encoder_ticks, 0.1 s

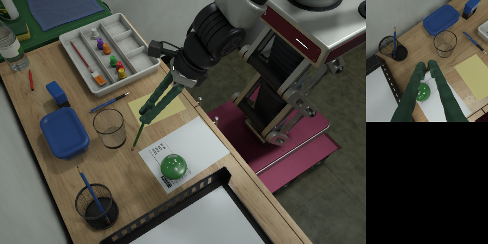R joints -42 43 -33 115 19 -3 28, 629 90 193, 55 -18 -81, -40 -91 -7, 5. Torso joints 291. Camera 785 486 799, -29 -46 -84, -84 54 0
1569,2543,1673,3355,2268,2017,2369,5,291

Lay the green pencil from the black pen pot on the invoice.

1433,2614,1571,3395,2325,2000,2424,0,291
